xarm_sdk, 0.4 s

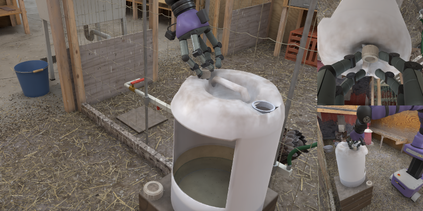R 702 -165 771, 2 -57 -82, 99 11 -5, 27, tips 18 -21 147, 18 22 147, -18 17 146, -18 -17 146. Camera 123 -613 1057, 59 65 -49, 74 -67 0
arm.set_servo_cartesian([702.0, -164.6, 770.6, -176.6, 34.7, 98.3])
arm.set_gripper_position(180)
arm.move_thumb(18.4, -20.7, 147.1)
arm.move_index(18.4, 22.0, 146.9)
arm.move_middle(-18.4, 16.6, 145.6)
arm.move_ring(-18.4, -16.7, 145.7)

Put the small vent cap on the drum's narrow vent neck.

arm.set_servo_cartesian([698.8, -166.6, 768.1, -176.5, 34.7, 89.3])
arm.set_gripper_position(75)
arm.move_thumb(18.2, -16.9, 146.2)
arm.move_index(18.4, 17.8, 145.7)
arm.move_middle(-18.4, 17.8, 146.2)
arm.move_ring(-18.4, -17.4, 145.7)
